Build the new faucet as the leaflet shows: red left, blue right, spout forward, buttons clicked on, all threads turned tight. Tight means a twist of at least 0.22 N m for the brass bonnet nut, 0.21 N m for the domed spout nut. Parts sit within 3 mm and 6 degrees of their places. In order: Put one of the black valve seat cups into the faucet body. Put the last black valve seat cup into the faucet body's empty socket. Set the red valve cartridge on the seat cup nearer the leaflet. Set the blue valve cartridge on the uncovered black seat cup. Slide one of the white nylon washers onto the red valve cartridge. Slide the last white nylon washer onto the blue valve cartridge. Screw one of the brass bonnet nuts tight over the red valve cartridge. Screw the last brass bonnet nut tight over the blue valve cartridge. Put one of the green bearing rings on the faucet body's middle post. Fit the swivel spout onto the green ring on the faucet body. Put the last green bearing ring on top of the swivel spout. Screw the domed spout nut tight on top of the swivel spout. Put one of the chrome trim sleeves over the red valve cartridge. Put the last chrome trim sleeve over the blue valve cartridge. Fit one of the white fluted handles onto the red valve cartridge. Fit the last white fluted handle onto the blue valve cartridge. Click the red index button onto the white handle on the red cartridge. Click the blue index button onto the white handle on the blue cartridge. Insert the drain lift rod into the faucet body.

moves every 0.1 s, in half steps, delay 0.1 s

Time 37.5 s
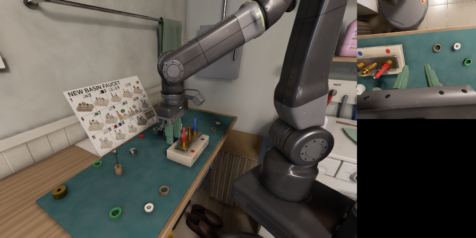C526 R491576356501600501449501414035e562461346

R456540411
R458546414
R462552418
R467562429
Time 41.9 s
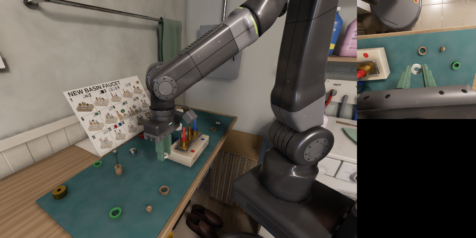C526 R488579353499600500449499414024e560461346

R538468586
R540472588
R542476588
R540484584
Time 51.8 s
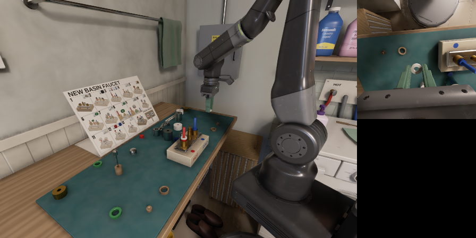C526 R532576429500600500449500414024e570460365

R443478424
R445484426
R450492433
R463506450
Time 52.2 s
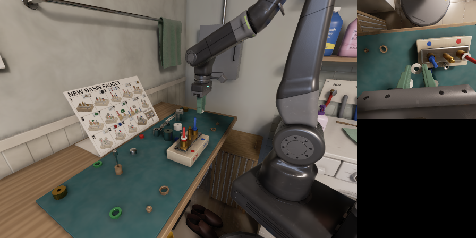C526 R520572413500600500449500414024e572459358

R477516470
R489512487
R498504496
hold
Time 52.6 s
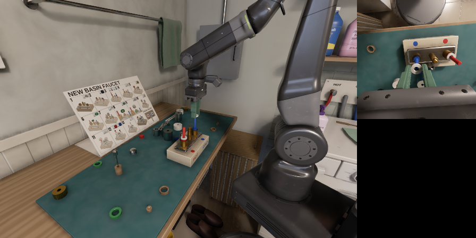C526 R515574407500600500449500414024e571460358

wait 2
R500500500
hold
R500502502
hold
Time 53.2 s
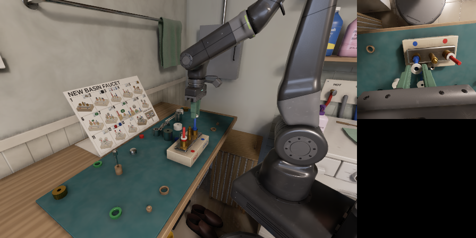C526 R515574407500600500449500414024e570460358

hold
R502498500
hold
R502502500
R500508500
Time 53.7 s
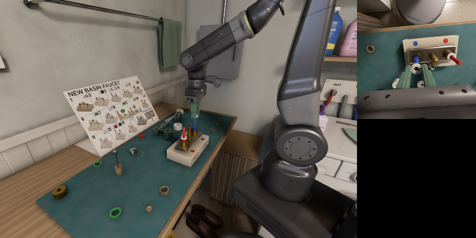C526 R515574407500600500449500414024e570460358

R500512498
R502514498
R502522500
R502532500
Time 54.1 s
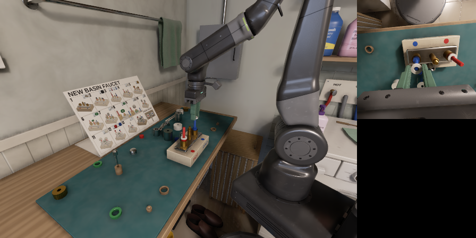C526 R515577407500600500449500414024e568460359

R500538500
R500538500
R502532500
R502524500
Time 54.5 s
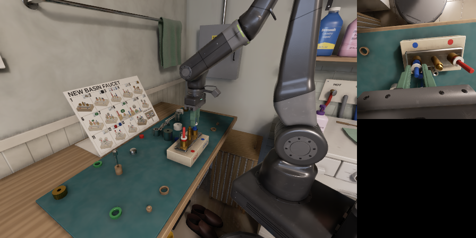C526 R515586407500600499449500414024e562461363

R502514498
hold
hold
hold
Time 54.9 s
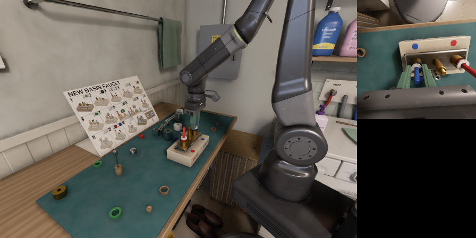C526 R515588407500600500449500414024e561462363

hold
hold
R502500500
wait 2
R502500500500500500510
R502500500500500500508
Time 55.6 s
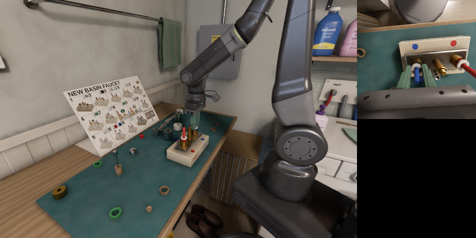C526 R515588407500600500449499414024e561462363

hold
hold
hold
hold
hold
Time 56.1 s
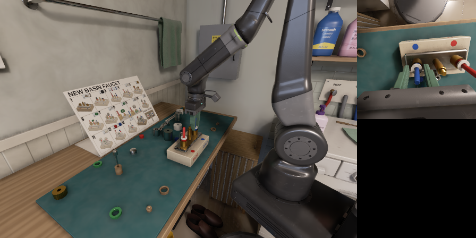C526 R515588407500600500449499414032e561462363

hold
R500476498
R500454498
R502440500
R496440498500500500514
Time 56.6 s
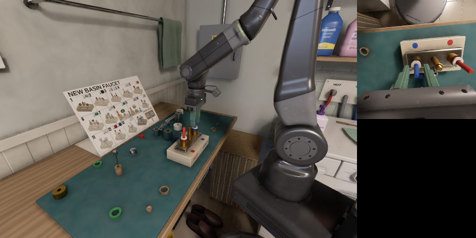C526 R515580407500600500449500414032e567460360

R474450481
R447464465500498500500
R426478453
R415490448500498500500
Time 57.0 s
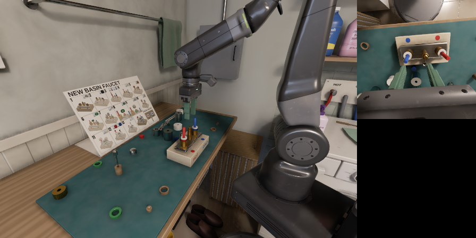C526 R505571400500600500450500413046e568460357

R411498445500498500500
R411500443
R413502444500498500500
R413506444
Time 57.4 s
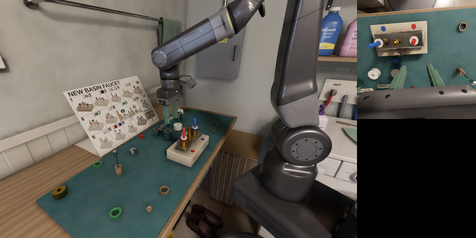C526 R485571388501600501451501413046e556462356

R413508445498498502500
R413508445498498502500
R413508445500498502500
R413510444500496502500
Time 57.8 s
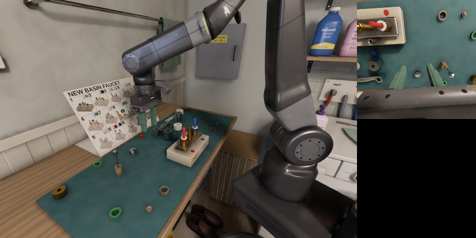C526 R466573376501600500452501412046e542467353

R415512446
R415514446
R415516446
R415516446500498502500
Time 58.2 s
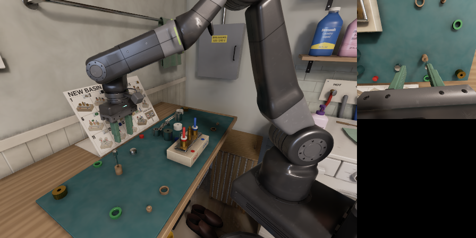C526 R446576364500600500454500411046e527475349

R417518446500496500500
R417522446
R415526446498498502500
R417526448
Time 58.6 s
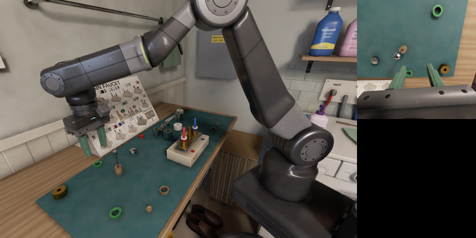C526 R427582351501600500456500410046e512487343

R418530450500498502500
R422538450
R428546453500498502500
R440550460
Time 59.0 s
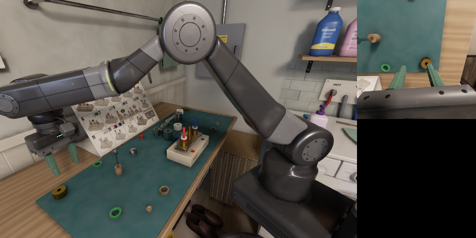C526 R409590341500600500457500410046e498504337

R460550474500498500500
R481542486
R494522495500498502500
R500504498
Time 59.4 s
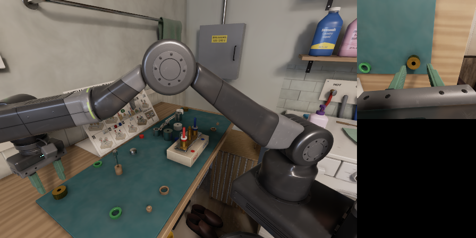C526 R403599337501600500458500409046e492513335

hold
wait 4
R504496502
hold
hold
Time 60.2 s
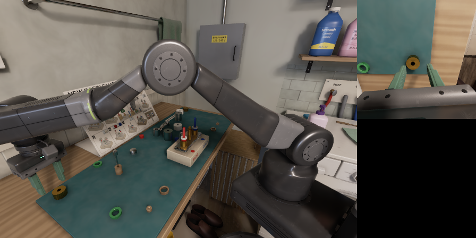C526 R403599337500600500458500409046e492513335

hold
R506514505
R509528511
R509536511
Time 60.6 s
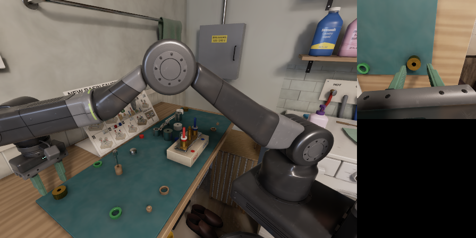C526 R404602338500600500458500409046e492513335

R507534507
R504530502
R502520500
R502510500
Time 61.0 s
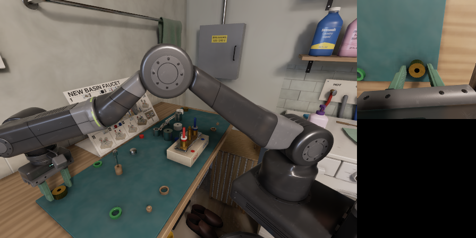C526 R405609339500600500458500409046e491515335

hold
hold
R502496500500500500460
R502498500500500500460
R502498500500500500460
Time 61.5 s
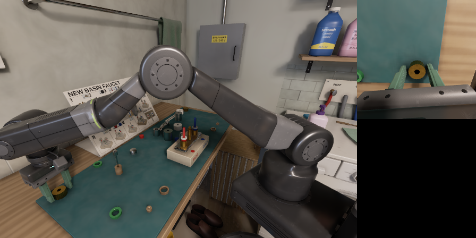C526 R405609339500600500458500409046e491516335

hold
hold
R504498500500500502490
R504498498500500502490
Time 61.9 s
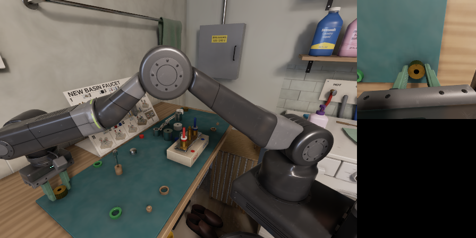C526 R405609339500600500458500409035e491515335

R502498498500500500490
hold
R502498500
hold
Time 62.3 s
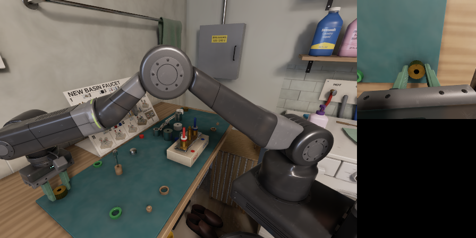C526 R405609339500600500458500409035e491515335

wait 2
R506478503500490500500
R510454505500480500500
R525432510500472500500
R544424518500466500500
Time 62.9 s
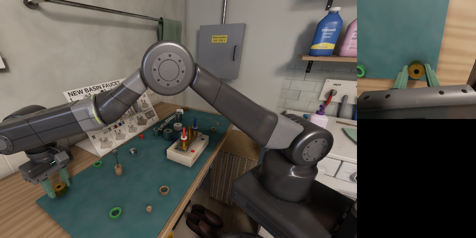C526 R406603340500600500468500405035e494509336

R564424528500464500500
R575434533500462500500
R583446536500462498500
R587454540500464498500
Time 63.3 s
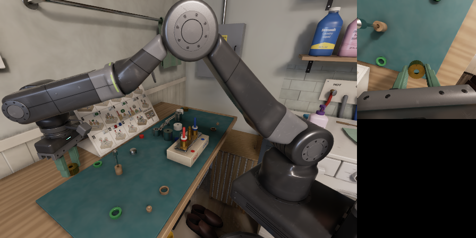C526 R420588346499600500495500400035e508491341

R588460543500464500500
R592462543500464500500
R594466543500464498500
R594472543500464498500
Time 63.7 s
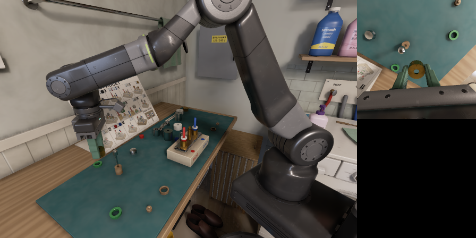C526 R439580355499600499523500403035e524477346

R594476543502464500500
R594476543502464500500
R594478543500464498500
R594482543500464498500
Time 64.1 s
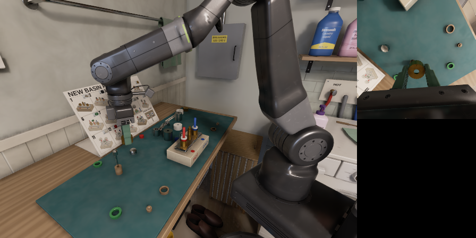C526 R460574365500600500549500413035e540468350

R596484543500464500500
R596486543500464500500
R596488545500464498500
R594490545500462498500
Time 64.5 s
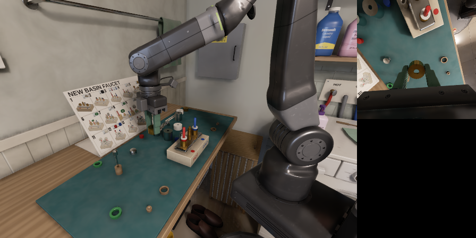C526 R480572374500600499571500429035e557462352

R590494543502462500500
R585498538502464500500
R563504530500468498500
R542510520500472498500
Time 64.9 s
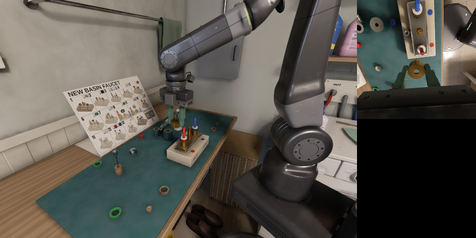C526 R499571383500600500587500452035e570459353

R519508510500482500500
R506502503
hold
hold
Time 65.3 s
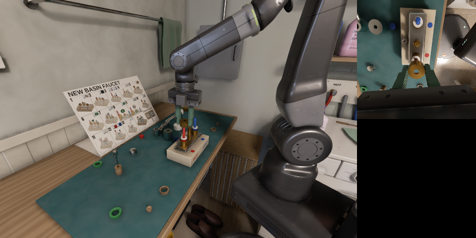C526 R503572385500600500592500461035e571459353

hold
hold
R500500500
hold
R500500500
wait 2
R502514500
R500528500
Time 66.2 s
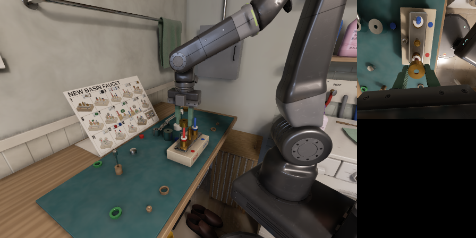C526 R503574385500600500592500461035e569459353

R500528500
R502522498
R502516498
R502516500
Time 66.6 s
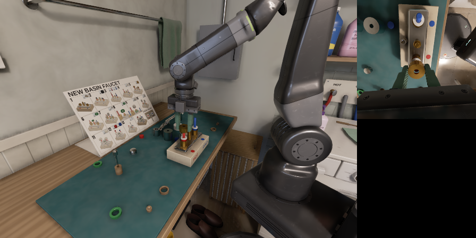C526 R503579385500600500592500461035e566460354

R500522500
R500528500
R502532500
R502532500
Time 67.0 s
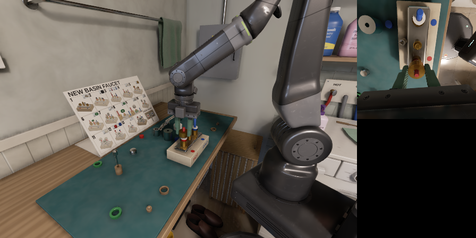C526 R502585385500600500592500461035e561461355

R502524500
R502516500
R502508500
hold
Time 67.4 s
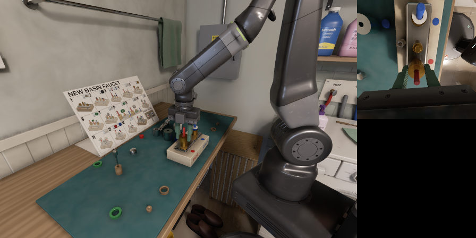C526 R502589385500600500592500461035e558462356

hold
R502504500500544500500
R502504500500588500500
R502504500500604500500
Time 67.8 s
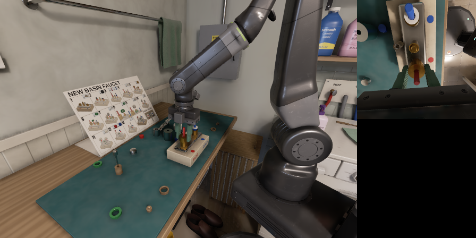C526 R502589385500600500575500434035e558462356

R502504500500606500500
R502504500500606500500
R502504500500606500500
R502504500500606500500
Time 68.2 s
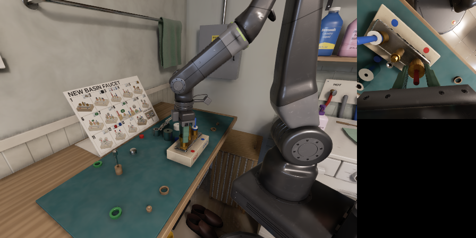C526 R502589385500600500506500400035e558462356

R502504500500606500500
R502504500500606500500
R502504500500606500500
R502504500500606500500
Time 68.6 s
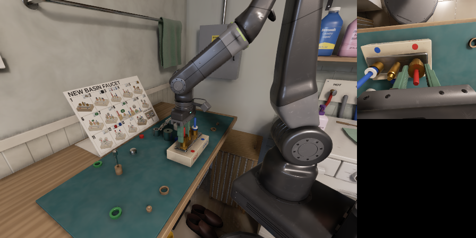C526 R502589385500600500433500425035e558462356

R502504500500606500500
R502504500500606500500
R502504500500606500500
R502504500500606500500
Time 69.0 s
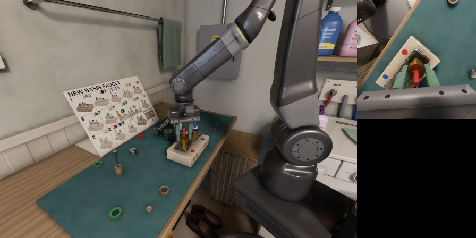C526 R502589385500600500400500495035e558462356

R502504500500606500500
R502504500500606500500
R502504500500606500500
R502504500500606500500
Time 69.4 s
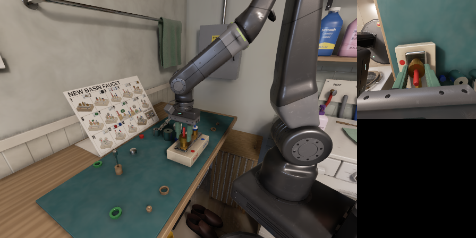C526 R503589385500600500426500568035e558462356

R502504500500606500500
R502504500500606500500
R502504500500600500500
R502504500500562500500
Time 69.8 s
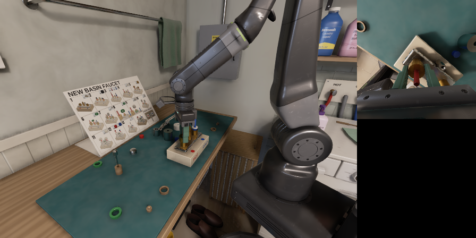C526 R503589385500600500495500600035e558462356

R502504500500522500500
hold
hold
R502504500500498500510
R502504500500496500508
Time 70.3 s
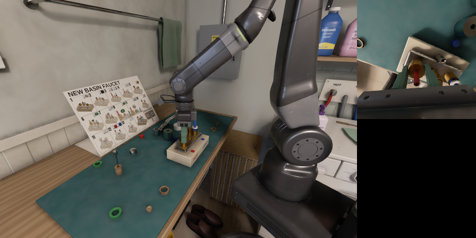C526 R503589385500600500504500600035e558462356

R502504500500486500500
R500502500500472500500
R500498500500440500500
R502498500500408500500
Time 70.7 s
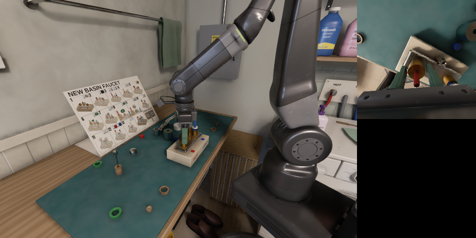C526 R503590385500600500487500599043e557462356

R502498500500394502500
R502498500500390502500
R502500500500390500500
R502500500500390500500
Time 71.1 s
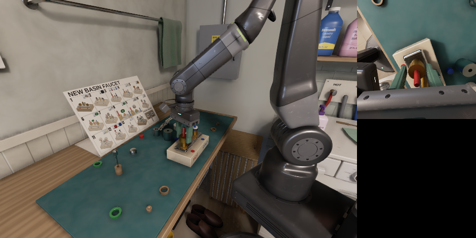C526 R503589385499600500420499560043e558462356

R500498500500390500500
R502498500500392500500
R502500500500392500500
R502500500500390500500
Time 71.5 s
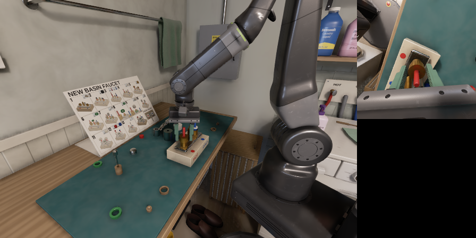C526 R503589385500600500402500481043e558462356

R500498500500390500500
R500498500500390500500
R502500502500392500500
R502500502500392500500
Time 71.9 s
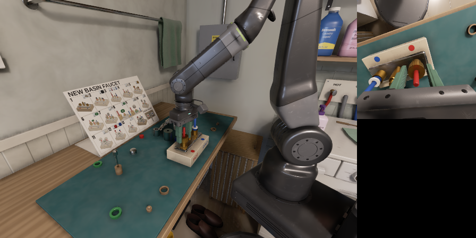C526 R503589385500600500448500415043e558462356

R502498500500390500500
R502498500500390500500
R502498500500390500500
R502500500500390500500
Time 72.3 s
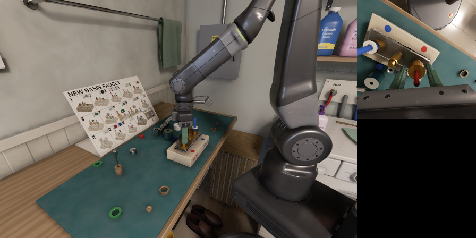C526 R503589385500600499527499404043e558462356

R500500500500392500500
R500500500500392500500
R502498500500390502500
R502498500500390502500
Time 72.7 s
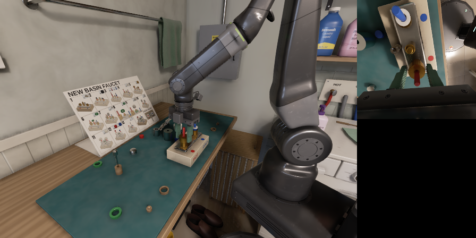C526 R502589385501600500589499455043e558462356

R502498500500392500500
R502500500500390500500
R502500500500390500500
R502498500500392500500
